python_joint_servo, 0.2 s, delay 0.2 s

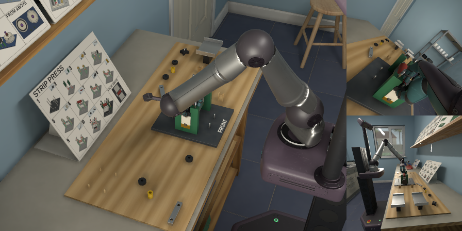R joints -44 37 -28 107 -41 66 132, 462 -23 132, -1 -34 -94, 3 -94 34, 29, tips 15 22 125, 21 67 125, 5 65 125, -13 61 122, -27 63 109. Torso joints 654. Base. Camera 15 1202 1237, 28 -70 -66, -93 -38 0
arm.servo_j([-0.767, 0.645, -0.495, 1.875, -0.709, 1.157, 2.299])
arm.gripper.move(0.029)
arm.move_thumb(0.015, 0.022, 0.125)
arm.move_index(0.021, 0.067, 0.125)
arm.move_middle(0.005, 0.065, 0.125)
arm.move_ring(-0.013, 0.061, 0.122)
arm.move_little(-0.027, 0.063, 0.109)
torso.move(0.654)
base.move(0.000, 0.000, 0.000)

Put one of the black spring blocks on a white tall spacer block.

arm.servo_j([-0.775, 0.670, -0.491, 1.871, -0.728, 1.176, 2.328])
arm.gripper.move(0.028)
arm.move_thumb(0.014, 0.026, 0.124)
arm.move_middle(0.004, 0.068, 0.126)
arm.move_little(-0.027, 0.064, 0.109)
